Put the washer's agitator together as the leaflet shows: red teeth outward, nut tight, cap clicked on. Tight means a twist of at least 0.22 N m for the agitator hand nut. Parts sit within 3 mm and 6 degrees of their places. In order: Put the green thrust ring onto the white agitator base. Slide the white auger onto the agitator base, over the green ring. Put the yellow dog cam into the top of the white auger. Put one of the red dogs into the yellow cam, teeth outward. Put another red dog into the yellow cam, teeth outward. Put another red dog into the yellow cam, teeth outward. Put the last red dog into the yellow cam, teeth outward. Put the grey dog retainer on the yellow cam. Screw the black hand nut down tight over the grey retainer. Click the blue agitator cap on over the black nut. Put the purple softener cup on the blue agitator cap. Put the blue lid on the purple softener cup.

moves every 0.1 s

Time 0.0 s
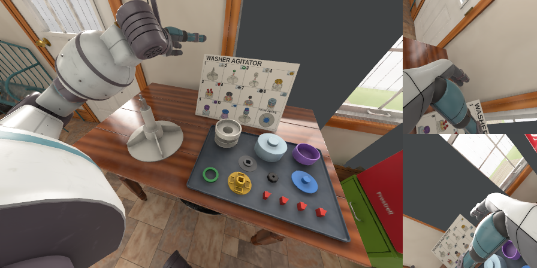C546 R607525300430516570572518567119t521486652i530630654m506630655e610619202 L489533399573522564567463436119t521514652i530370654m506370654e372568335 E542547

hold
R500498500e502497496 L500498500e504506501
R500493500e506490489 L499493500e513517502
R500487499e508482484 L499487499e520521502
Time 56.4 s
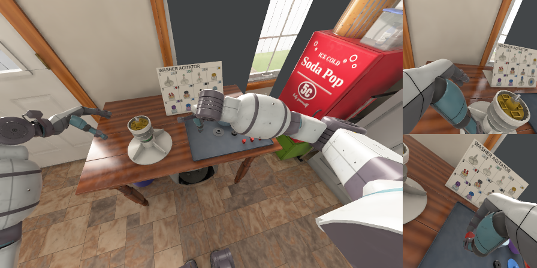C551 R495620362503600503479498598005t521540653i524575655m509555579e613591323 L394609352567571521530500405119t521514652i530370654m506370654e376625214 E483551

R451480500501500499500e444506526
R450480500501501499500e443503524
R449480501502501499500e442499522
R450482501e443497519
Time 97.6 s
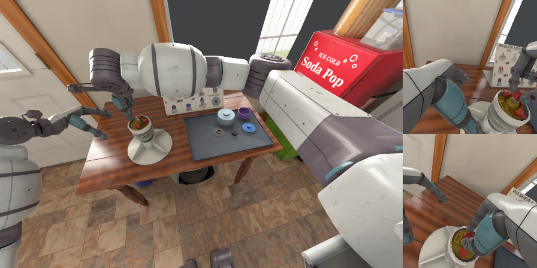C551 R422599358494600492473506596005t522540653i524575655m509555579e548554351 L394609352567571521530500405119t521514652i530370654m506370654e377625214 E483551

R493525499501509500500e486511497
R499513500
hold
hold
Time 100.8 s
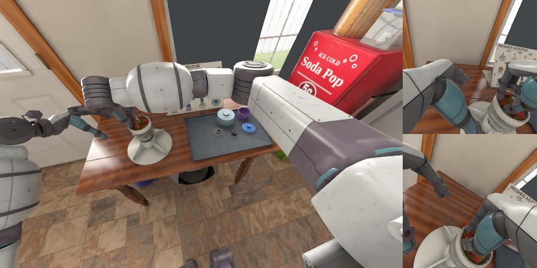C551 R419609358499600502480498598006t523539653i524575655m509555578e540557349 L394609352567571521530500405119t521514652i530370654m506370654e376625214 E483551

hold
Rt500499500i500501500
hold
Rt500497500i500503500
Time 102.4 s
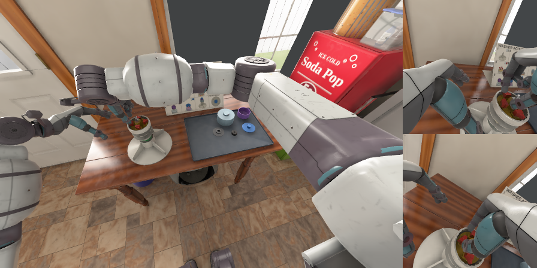C551 R419602358499600502480498598012t522535653i523581655m509555588e540554350 L394609352567571521530500405119t521514652i530370654m506370654e376625214 E483551

Rm500500503
Rm500500503
hold
Rt499495501i499507501m500500502
Rt499480503i498523502
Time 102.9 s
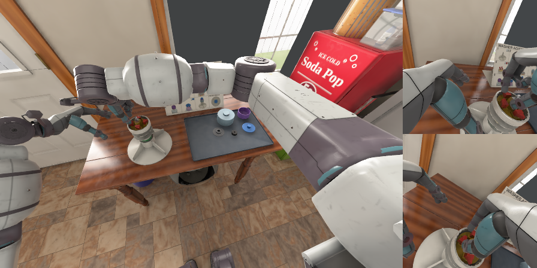C551 R419602358499600502480498598014t522534653i523582655m509555592e540554350 L394609352567571521530500405119t521514652i530370654m506370654e376625214 E483551

Rt500465501i499537500
Rt501461498i500535497
Rt500470496i500526496
Rt500483497i500513497
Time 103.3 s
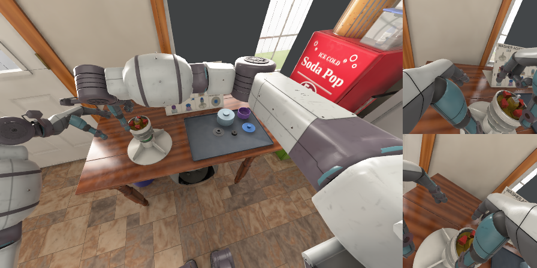C551 R419602358499600502480498598076t522493654i522624654m509555592e540554350 L394609352567571521530500405119t521514652i530370654m506370654e376625214 E483551

hold
hold
R502499501t500503501
R510496503500498500500t500508501i500496501e512494502
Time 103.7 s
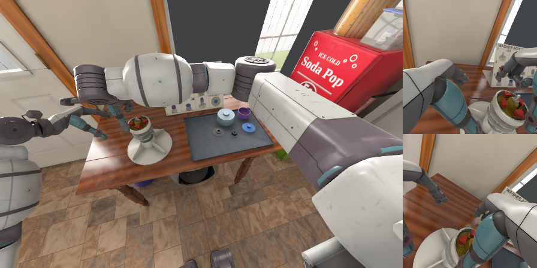C551 R419602358499600502480498598086t521486652i521630653m509555592e540554350 L394609352567571521530500405119t521514652i530370654m506370654e376625214 E483551

R521493506500497500500t500511501i500493502e525492504
R536497510500495500500t500512500i500491501e541496504
R547505513499494500500t500511500i500490501e554502502
R551510514499493500500t500511500i500490500e560504498
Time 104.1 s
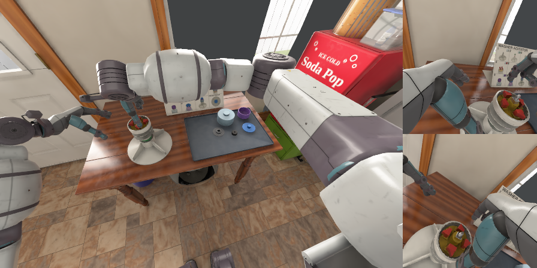C551 R433601362499600502473498596065t521502653i522619655m509555592e557552351 L394609352567571521530500405119t521514652i530370654m506370654e376625214 E483551

R551513514499493500500t500510500i500490500e560504495
R551515514499493500500t500510496i500490500e559504492
R550517514499493500500t501511489i500490496e559505489
R550517514500493500500t502511484i501490491e557503486
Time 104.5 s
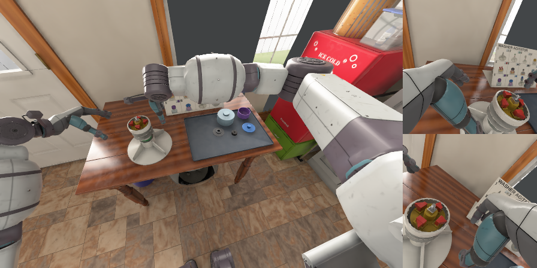C551 R455607369499600502463498593044t522516649i522605654m509555592e582554348 L394609352567571521530500405119t521514652i530370654m506370654e376625214 E483551

R550518514500493500500t502507486i502490486e555504483
R550518514499493500500t501504491i502491485e553502481
R550518513499494500500t500504496i501497492e551500479
R549518514499494500500t500503498i501497495e549500477
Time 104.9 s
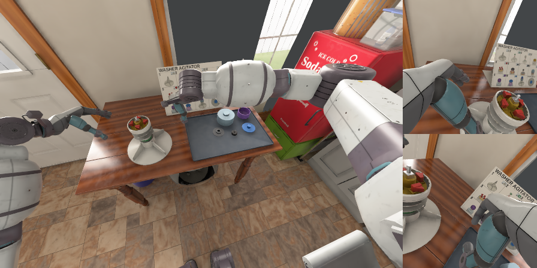C551 R476615375499600502453498588029t524524634i524593637m509555592e605555340 L394609352567571521530500405119t521514652i530370654m506370654e376625214 E483551

R549520513499493500500t500503498i499501503e546500476
R549521513499493500500t500498500i500499499e543499475
R549521513500493500500t500497502i500500499e540498474
R548520514500493500500t501502499i501495496m500499499e537496474
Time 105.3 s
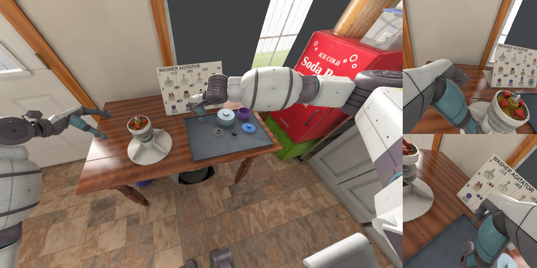C551 R495623380500600501445499584028t524525633i524592637m509555592e624555329 L394609352567571521530500405119t521514652i530370654m506370654e376625214 E483551

R548522513499493500500t500500499i500500499m500500501e533497475
R548523514499494500500t500501499i500499500m500500501e530497476
R547524513500494500500e527497477
R544525513500493500500e522498480
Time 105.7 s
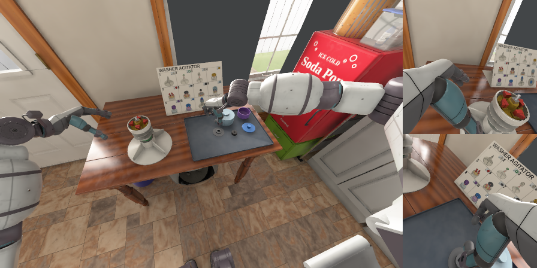C551 R518634386500600501436500577027t524526633i525590635m509555593e637553319 L394609352567571521530500405119t521514652i530370654m506370654e376625214 E483551

R540526511499494500500e516500484
R529524508499495500500e511500489
R518519505500497500500
R507511502
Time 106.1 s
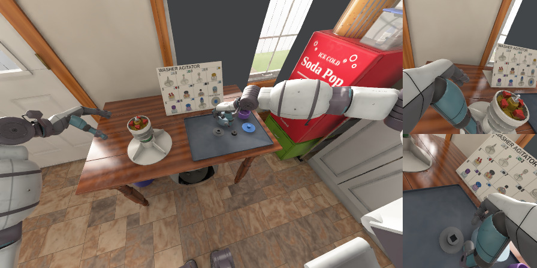C551 R531644390500600500430500572026t524526633i525590635m509555593e642554314 L394609352567571521530500405119t521514652i530370654m506370654e376625214 E483551

R502504501
hold
hold
R495508495
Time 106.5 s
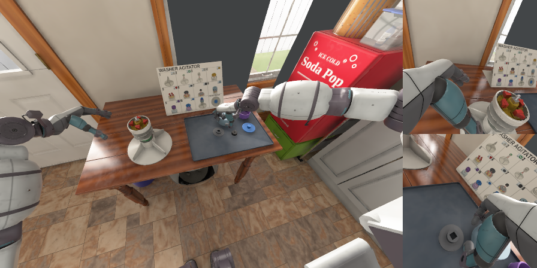C551 R532645390500600500430500572026t524526633i525590635m509555593e642554314 L394609352567571521530500405119t521514652i530370654m506370654e376625214 E483551

R491516490
R490522488
R491521489
R494519492
